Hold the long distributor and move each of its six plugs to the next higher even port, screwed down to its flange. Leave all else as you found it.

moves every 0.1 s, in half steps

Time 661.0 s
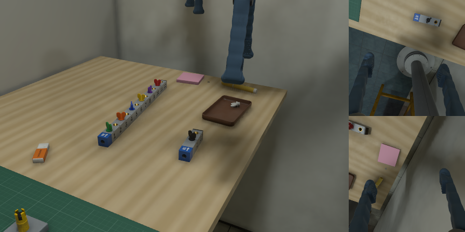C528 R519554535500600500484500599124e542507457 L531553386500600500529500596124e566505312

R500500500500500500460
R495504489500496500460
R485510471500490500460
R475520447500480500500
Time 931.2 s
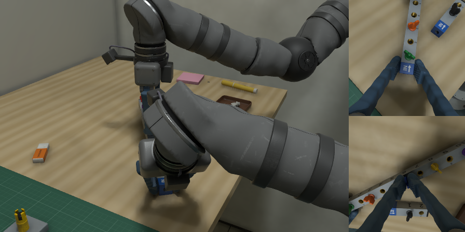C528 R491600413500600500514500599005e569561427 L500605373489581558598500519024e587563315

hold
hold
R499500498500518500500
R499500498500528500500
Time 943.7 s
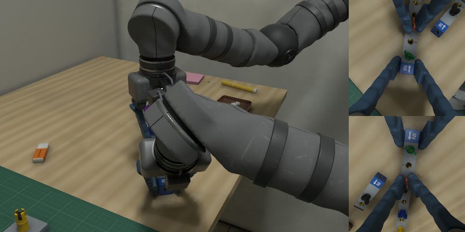C528 R496600391500600500416500445005e561556438 L500605373489581557598500520024e588563315

R501498498500352500500e499498502
R499498498500352500500e498500501
R499498498500352500500e499500498
R500498500500352500500e500500500
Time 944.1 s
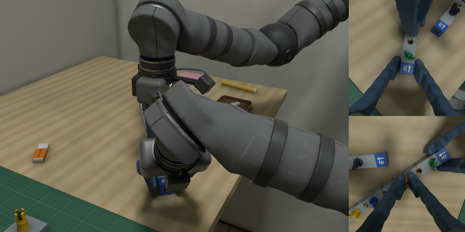C528 R496600391500600500484500401005e561556438 L500605373489581557598500519024e588563315

R500498500500352500500e500500500
R500500500500352500500e500500500
R500500500499352498500e500500500
R500500500499352498500e498498501
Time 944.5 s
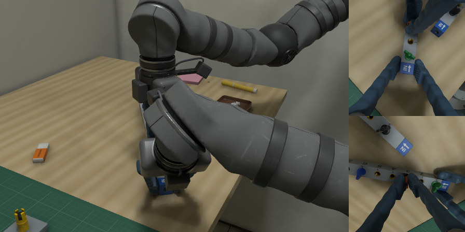C528 R496600391500600500562500421005e561556438 L500605373489581557598500519024e588563315

R500498500500352500500e498498501
R500498500500352500500e500500500
R500498500500352500500e502502499
R500498500500352500500e499498502
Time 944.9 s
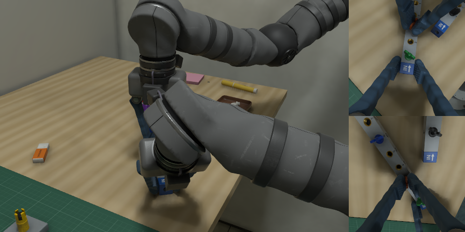C528 R496600391500600500600500492005e561556438 L500605373489581557598500520024e587563315

R500498500500350500500e497498505
R500498500500350500500
R500498500500350500500
R500498500500360500523
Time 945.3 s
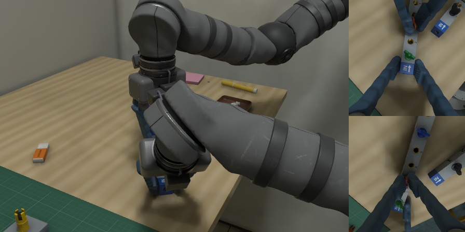C528 R496600391500600500573500568005e560555440 L500605373489581557598500520024e588563315

R500500500500398500500
hold
R500500500500478500500
hold
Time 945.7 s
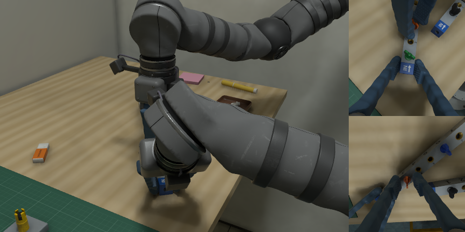C528 R496600391500600500536500593029e558554443 L500605373488581557598500520024e588563315

hold
R500500500500508500500
R500500500500548500500
R500500500500592500500
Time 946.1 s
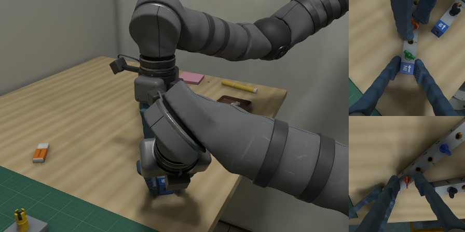C528 R496600391500600500541500591029e559554443 L500605373488581557598500520024e588563315

R502500499500628500500
R501500502500644500500
R500500500500648500500
R500500500502650499500
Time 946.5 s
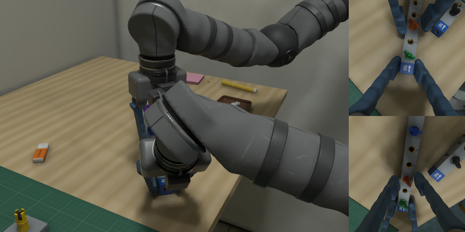C528 R496599391500600499592500539029e562557437 L500605373488581557598500520024e588563315

R500502500502650499500
R500500500502650499500e520506461
R500500500500650500500
R500500500500650500500
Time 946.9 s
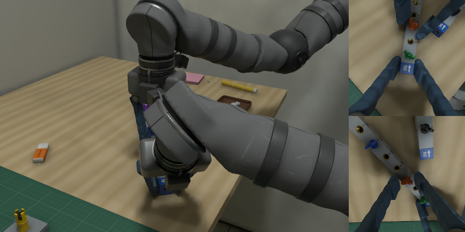C528 R496599391501600500591499458029e565558431 L500605373488581557598500520024e588563315

R500500500502650501500
R500500500502648501500e517500466
R502500499502648499500e511500480
R500500500502648499500e504500493
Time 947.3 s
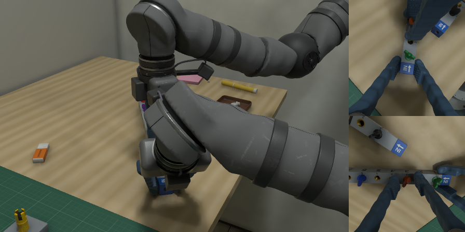C528 R496599391500600500530500404029e568558425 L500605373488581557598500520024e588563315

R500500500500650500500e501500498
R500500500502650499500e500500500
R500500500500650500500e500500500
R500500500500650500500e500500500
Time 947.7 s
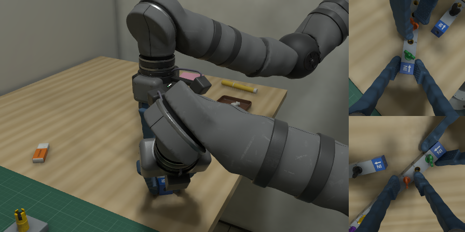C528 R496599391500600500449500414029e569558424 L500605373488581557598500520024e588563315

R500500500500650500500e501500498
R500500500500650500500e501500496
R500500500502650499500e501498496
R500500500502650499500e500498500
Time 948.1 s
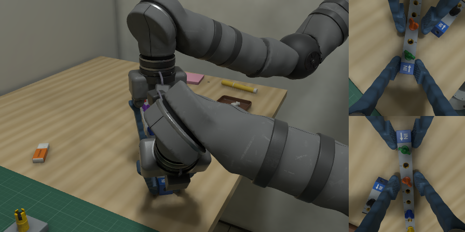C528 R496599391500600500402500480029e569558424 L500605373488581557598500520024e588563315

R500500500502650499500e499498502
R500500500500650500500e499500502
R500500500500650500500e500500500
R500500500500650500500e501500502
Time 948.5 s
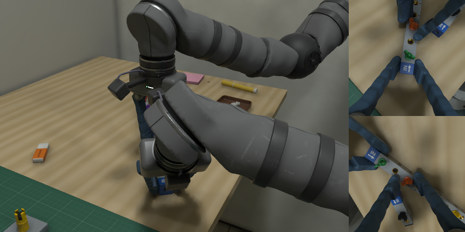C528 R496599391500600500420500560029e569558424 L500605373488581557598500520024e588563315

R500500500500650500500e499500502
R500500500500642500500e501500498
R500500500500604500500e503500495
R500500500500560500500e503500495
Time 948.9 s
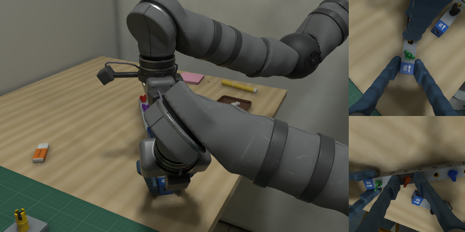C528 R496599391500600500485500599029e569558424 L500605373488581557598500520024e588563315

hold
R500500500500506500471
hold
hold
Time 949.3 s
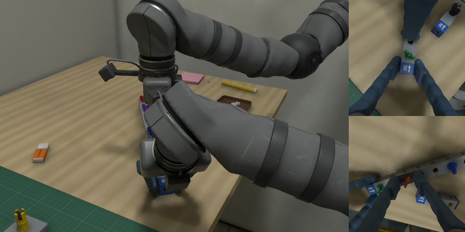C528 R496599391500600500495500600026e569558423 L500605373488581557598500520024e588563315

hold
hold
hold
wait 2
R499500498500454500500
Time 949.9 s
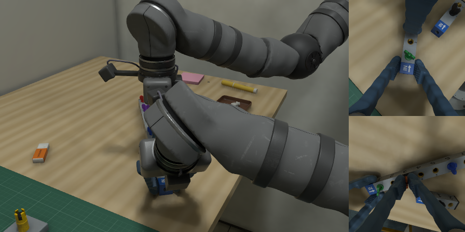C528 R496600391500600500495500600005e569558424 L500605373488581557598500520024e588563315

R499500498500406500500e487502527
R500500500500368500500e480500539
R500500500500354500500e478500546
R500500500500352500500e478496546
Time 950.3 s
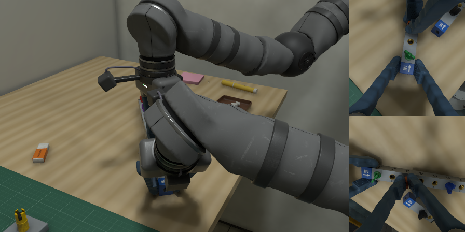C528 R496600391500600500440500580005e567558428 L500605373488581557598500520024e588563315

R500500500499350498500e477494544
R500500500499350498500e477490542
R500500500499350498500e477490542
R500500500500350500500e481490535
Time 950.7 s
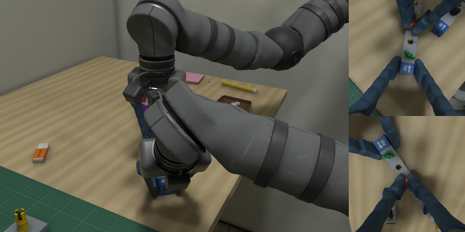C528 R496599391500600500400500509005e563557435 L500605373488581557598500520024e588563315

R500500500500350500500e486492525
R500500500500350500500e493496512
R500500500499350498500e497498505
R500500500500350500500e500500500
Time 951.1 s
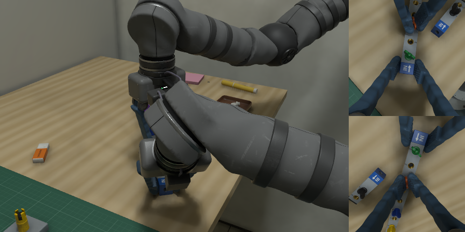C528 R496599391500600500427500432005e561556438 L500605373488581557598500520024e588563315

R500500500500350500500e500500500
R500500500500350500500e500500500
R500500500500350500500e500500500
R500500500500350500500e501500498
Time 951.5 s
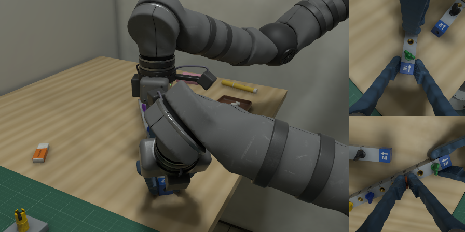C528 R496599391500600500501500400005e561556439 L500605373488581557598500520024e588563315

R500500500500350500500e501502498
R500500500500350500500e500500500
R500500500500350500500e498500501
R500500500500350500500e500500500
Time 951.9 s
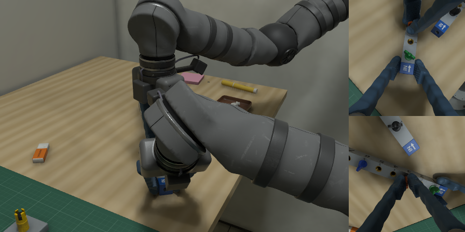C528 R496599391500600500575500434005e561556439 L500605373488581557598500520024e588563315

R500500500500350500500e499500498
R500500500500350500500e498498501
R500500500500350500500e499498502
R500500500500350500500e497498503
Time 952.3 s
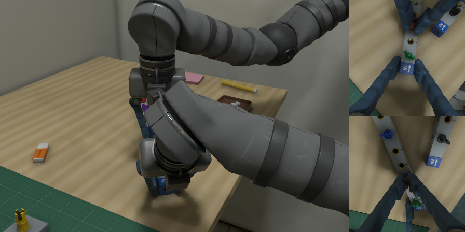C528 R496599391500600500599500512005e561556439 L500605373488581557598500520024e588563315

R500500500500350500500
R500500500500350500500
R500500500500358500523
R500500500500396500500
